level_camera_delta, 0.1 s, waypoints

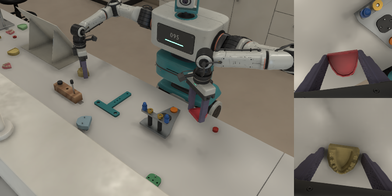R -356 950 1428, 1 100 0, 33 0 -94, 90. L 208 796 898, 0 100 0, -42 0 91, 71. Base. Camera 966, 1 62 78, 100 -1 0

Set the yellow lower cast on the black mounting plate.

R500500500500501501460 L500500500501500500497 B500500500
